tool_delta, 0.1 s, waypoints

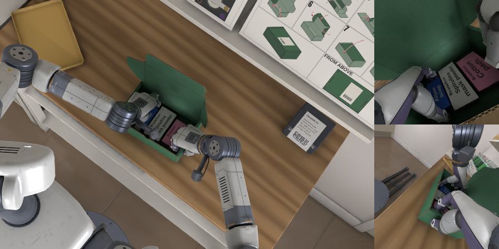R 90 1472 446, -5 100 3, -83 -6 56, 4, tips 15 36 124, 23 54 125, 7 55 125, -10 41 62, -21 40 56. L -21 1503 567, 0 100 -1, -53 0 -85, 91, tips 15 7 124, 24 -99 125, 7 -100 126, -10 -40 66, -21 -39 60. Base. Camera 2385, 7 94 34, 100 -7 0

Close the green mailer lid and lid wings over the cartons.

R500500500500500500496t503527488i497487494m498486493r500500497l500500497 L500500476500500500501t500500500i500500500m500500500r500500499l500500500
